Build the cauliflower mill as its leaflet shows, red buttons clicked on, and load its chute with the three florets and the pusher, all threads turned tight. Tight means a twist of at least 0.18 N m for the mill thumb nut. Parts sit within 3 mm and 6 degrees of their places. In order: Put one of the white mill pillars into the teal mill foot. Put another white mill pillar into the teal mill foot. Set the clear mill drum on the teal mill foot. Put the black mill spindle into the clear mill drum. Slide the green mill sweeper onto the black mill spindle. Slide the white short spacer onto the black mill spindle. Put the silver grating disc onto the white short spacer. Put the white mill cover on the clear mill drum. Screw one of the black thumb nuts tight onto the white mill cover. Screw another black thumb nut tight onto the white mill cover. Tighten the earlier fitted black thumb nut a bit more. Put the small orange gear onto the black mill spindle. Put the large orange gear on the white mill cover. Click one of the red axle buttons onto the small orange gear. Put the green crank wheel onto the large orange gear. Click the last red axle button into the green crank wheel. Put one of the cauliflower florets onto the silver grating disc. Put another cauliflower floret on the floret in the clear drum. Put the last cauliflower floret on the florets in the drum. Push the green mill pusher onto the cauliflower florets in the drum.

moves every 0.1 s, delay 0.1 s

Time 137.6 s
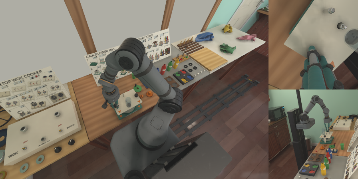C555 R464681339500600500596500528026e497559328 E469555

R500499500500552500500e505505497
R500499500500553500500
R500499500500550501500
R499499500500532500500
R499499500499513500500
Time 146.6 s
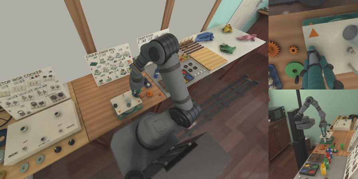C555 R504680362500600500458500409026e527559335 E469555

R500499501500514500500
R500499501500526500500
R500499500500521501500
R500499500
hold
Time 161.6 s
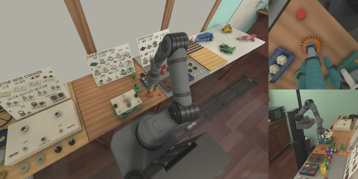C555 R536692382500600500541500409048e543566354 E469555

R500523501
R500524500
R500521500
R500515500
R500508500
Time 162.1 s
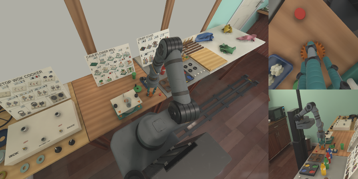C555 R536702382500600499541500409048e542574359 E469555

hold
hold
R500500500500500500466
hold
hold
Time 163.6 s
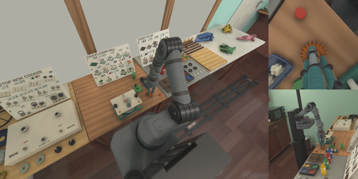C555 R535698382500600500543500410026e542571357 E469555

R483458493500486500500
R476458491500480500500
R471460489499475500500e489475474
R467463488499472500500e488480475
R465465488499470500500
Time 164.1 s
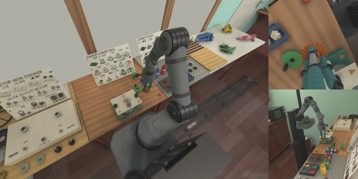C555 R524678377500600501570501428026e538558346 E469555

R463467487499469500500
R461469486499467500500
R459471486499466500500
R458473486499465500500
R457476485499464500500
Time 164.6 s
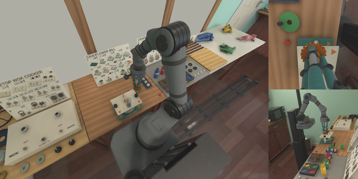C555 R504661370500600501598500480026e532549335 E469555

R456480484499463500500
R457486485500464500500
R460493486500467500500
R469503489500474500500
R480512493499483500500
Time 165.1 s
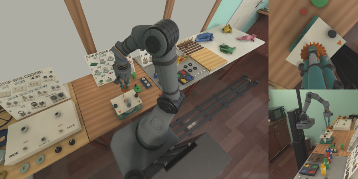C555 R481654361501600501588499547026e519547332 E469555

R490519497499491501500
R497521499
R500514499
hold
hold
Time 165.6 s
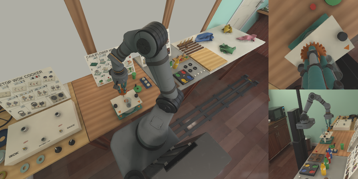C555 R478662360500600500584500554026e515550334 E469555

hold
R501507500501502500500
R501513500501504500500
R501514500e496507503
R501514500
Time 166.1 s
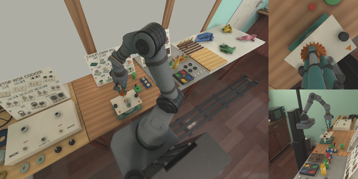C555 R478666360500600501586500551026e513551335 E469555

R500520500
R500527500
R500526500500498500500
R500520500500495500500
R500510500
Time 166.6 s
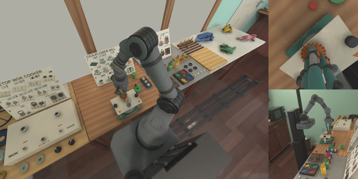C555 R478677360500600500585499553026e508556339 E469555

hold
hold
R500500500500500500516
hold
hold
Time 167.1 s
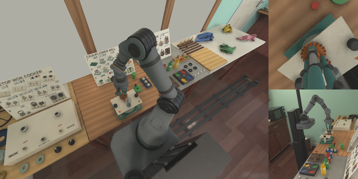C555 R478678360500600501584500554028e507557339 E469555

hold
hold
hold
hold
hold
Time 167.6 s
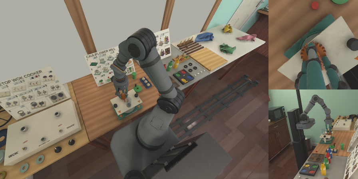C555 R478678360500600501584500554042e507557339 E469555

R500488500
R500476500500501500500
R502470503500505500500
R503472508500511500500
R505480518500522500500
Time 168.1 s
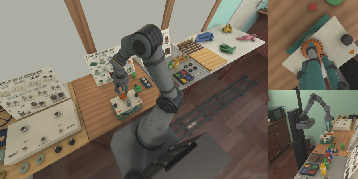C555 R479668361500600501587500550042e511552337 E469555

R507490527500533500500
R509502533500541500500e503510517
R510512536500545500500e501517522
R511521536500547500500
R511528535500546500500
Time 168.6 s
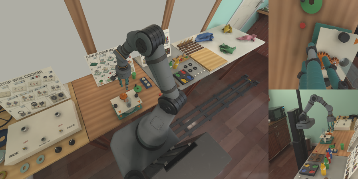C555 R483670379500600500597500475042e514558346 E469555

R508536531501540500500
R506541525501532500500
R504542515501520500500
R502541507501509501500
R500535502
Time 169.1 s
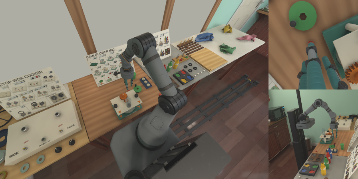C555 R487691390500600498573499431042e510572360 E469555

R500527500
R499515499
R500505499501499500500
hold
R500500500
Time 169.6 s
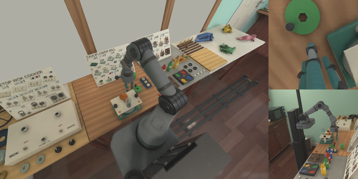C555 R487698390500600500573500432042e509577362 E469555

R500502500
R499510500
R499518499
R499521499
R499519500
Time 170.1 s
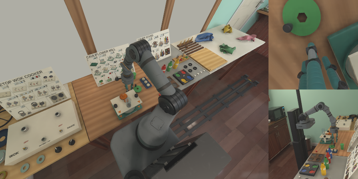C555 R487704389500600499573500432042e507582364 E469555

R500511500
hold
hold
R500500499500500500468
hold
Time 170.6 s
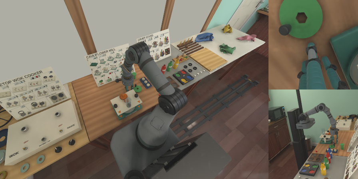C555 R486707389500600500573500432042e506584364 E469555

hold
hold
hold
hold
hold
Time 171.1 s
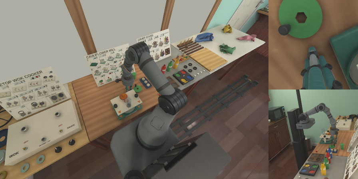C555 R486707389500600500573500432022e506584364 E469555

hold
hold
hold
R500487500
R500472500
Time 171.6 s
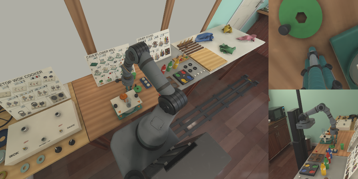C555 R487707389500600500573500432021e506584364 E469555

R500458499
R500451495500501500500e512467481
R499449490500502499500e512467476
R499450483499504499500
R499454475499505499500
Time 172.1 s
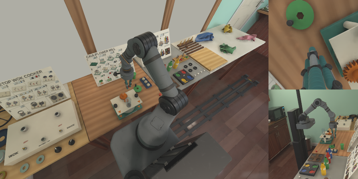C555 R486682386499600501572501430021e512568355 E469555

R498459467499507500500
R498465460499508499500
R498471455499509499500
R497480452499510499500
R497489451498511500500
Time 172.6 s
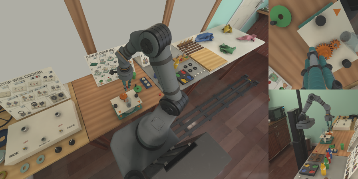C555 R485663367499600502561502421021e519552338 E469555

R497500459498509500500
R498510470498506500500
R499518484499503500500
R500520494
R500513498
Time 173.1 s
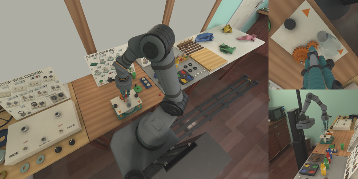C555 R484667351500600500552500414021e519549329 E469555

hold
hold
R500500500
R500502500
R500511500
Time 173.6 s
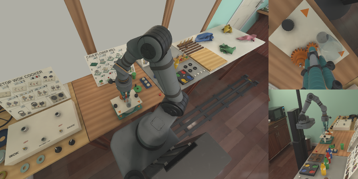C555 R484669350499600500552500414021e517550330 E469555

R501519500
R500519500
R500514500
R500510500
R501508500
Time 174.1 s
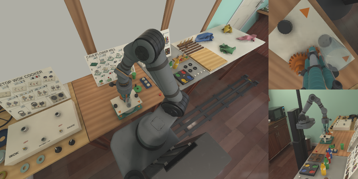C555 R484678350500600500552500414021e513555333 E469555

R500507500
R500507500e498506501
Re498505501
hold
hold
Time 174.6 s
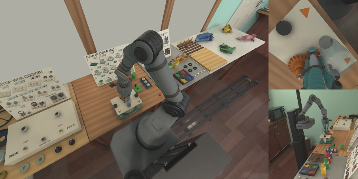C555 R484679351499600500552501414021e512556333 E469555

hold
R500503500
R500500500
R500497500
R500495500
